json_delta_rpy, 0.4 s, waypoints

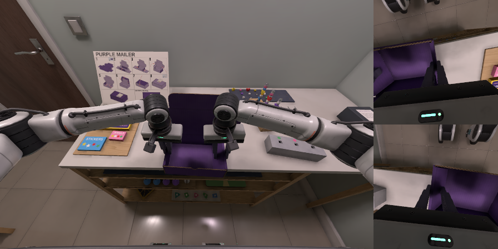R 423 -140 832, -1 -13 -99, 8 99 -13, 33. L 443 80 836, 11 0 -99, 7 100 1, 9. Base. Head 0 48. Camera 149 0 1327, 67 0 -74, 0 -100 0

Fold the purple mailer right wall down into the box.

{"right": {"position": {"x": 0.7, "y": -4.0, "z": -0.4}, "rotation": {"roll": -12.1, "pitch": 0.7, "yaw": -0.4}, "grip": 0.18}, "left": {"position": {"x": 0.1, "y": 0.2, "z": -1.2}, "rotation": {"roll": 0.1, "pitch": 0.1, "yaw": -0.2}, "grip": 0.00}, "head": {"pan": -0.1, "tilt": -0.1}}
